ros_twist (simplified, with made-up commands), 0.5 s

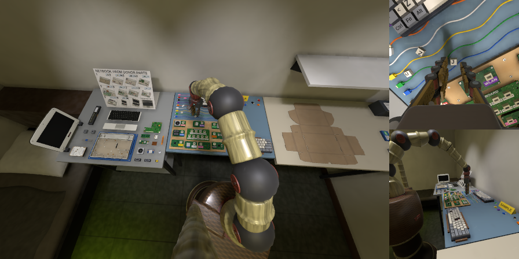R 546 481 50, 0 0 -100, -8 -100 0, 26. Base. Camera 34 228 915, 40 20 -90, 46 -89 0

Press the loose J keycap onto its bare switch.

twist: {linear: {x: 0.001, y: 0.002, z: -0.016}, angular: {x: 0.00, y: 0.00, z: -0.01}}
gripper: {position: 0.026}
cmd_vel: {linear: {x: 0.000, y: 0.000}, angular: {z: 0.000}}
